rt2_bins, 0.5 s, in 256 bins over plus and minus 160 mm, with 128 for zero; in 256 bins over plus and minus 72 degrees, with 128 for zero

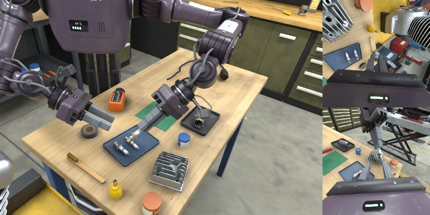R 487 96 170, 19 89 -42, 97 -10 23, 36. L 509 195 175, 24 -72 -66, 43 -53 73, 11. Base. Camera 968 176 588, -79 10 -60, 8 99 7

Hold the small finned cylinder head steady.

0 133 152 112 122 136 119 173 138 154 118 139 154 153 255 128 128 128
